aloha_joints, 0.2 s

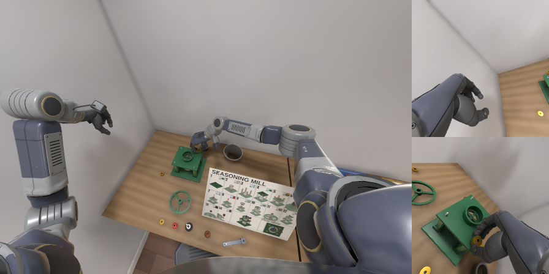R joints 26 65 -100 57 109 -45 -64, 540 -45 151, 0 1 -100, 17 99 1, 18, tips 15 29 124, 24 62 125, 6 62 125, -10 43 56, -22 42 51. L joints 46 53 -37 103 36 -102 10, 523 301 421, 1 2 -100, -100 2 -1, 12, tips 15 -28 124, 15 -66 126, 6 -43 74, -10 -40 66, -21 -39 60. Torso joints 826. Base. Camera 109 -12 821, 61 -10 -79, -17 -99 0
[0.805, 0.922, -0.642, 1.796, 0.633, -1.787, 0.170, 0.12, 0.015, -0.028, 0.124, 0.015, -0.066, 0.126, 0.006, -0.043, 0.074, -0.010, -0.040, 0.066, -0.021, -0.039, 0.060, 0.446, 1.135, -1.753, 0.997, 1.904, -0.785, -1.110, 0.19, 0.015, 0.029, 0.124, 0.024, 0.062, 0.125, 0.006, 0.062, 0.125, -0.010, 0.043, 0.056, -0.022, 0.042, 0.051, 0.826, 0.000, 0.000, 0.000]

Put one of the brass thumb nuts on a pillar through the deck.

[0.805, 0.921, -0.642, 1.796, 0.633, -1.787, 0.169, 0.12, 0.015, -0.028, 0.124, 0.015, -0.065, 0.125, 0.006, -0.044, 0.074, -0.010, -0.040, 0.066, -0.021, -0.039, 0.060, 0.443, 1.138, -1.754, 0.994, 1.903, -0.790, -1.111, 0.03, 0.015, 0.038, 0.122, 0.023, 0.057, 0.124, 0.006, 0.057, 0.123, -0.010, 0.043, 0.056, -0.022, 0.042, 0.051, 0.826, 0.000, 0.000, 0.000]
